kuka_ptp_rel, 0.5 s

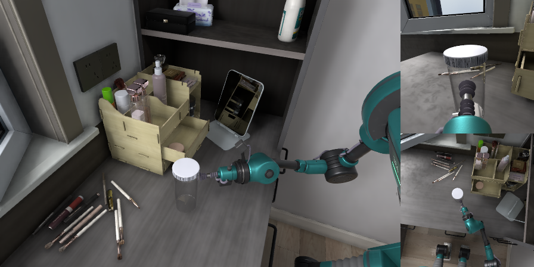R joints 30 20 -22 108 -138 14 -31, 484 -24 111, 85 53 0, 52 -84 17, 0. Torso joints 389. Camera 341 402 611, 26 -74 -62, -93 -35 3

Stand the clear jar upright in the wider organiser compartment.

PTP_REL {A1 1.39, A2 -0.84, A3 -0.47, A4 -1.51, A5 -0.13, A6 0.06, A7 -0.14}
